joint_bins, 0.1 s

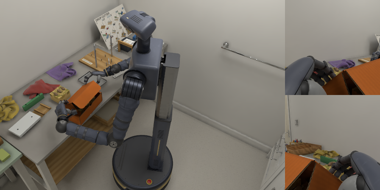R joints -13 45 -27 120 -17 -9 89, 435 -127 131, 37 69 -62, 88 -4 48, 44, tips 15 18 124, 21 76 125, 4 77 125, -13 77 122, -27 78 110. L joints 10 19 -3 91 92 -68 -35, 497 113 144, -11 -77 -62, -74 48 -47, 44, tips 15 -18 124, 21 -77 126, 4 -77 126, -12 -77 122, -27 -79 109. Torso joints 798. Base. Camera -74 1093 1312, 7 -71 -70, -99 -14 4

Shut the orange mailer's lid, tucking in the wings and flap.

129 125 130 120 127 135 127 112 128 128 128 128 128 128 128 128 128 128 128 128 128 128 128 128 128 128 129 128 128 128 110 128 128 128 128 128 128 128 129 127 128 128 128 128 128 128 128 128 128 128
